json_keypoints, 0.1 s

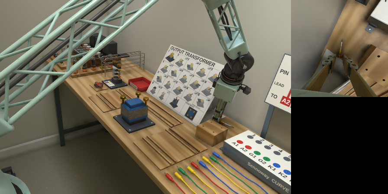R 980 138 41, 21 28 -94, -88 -36 -30, 31. Camera 104 -513 639, 52 73 -45, 83 -56 5
{"arm": {"points": [954.9, 105.1, 153.4, 1002.2, 147.7, 48.5, 957.8, 129.2, 33.2]}}

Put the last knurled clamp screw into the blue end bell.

{"arm": {"points": [954.4, 108.8, 148.3, 1001.9, 151.4, 43.6, 958.0, 133.2, 28.3]}}
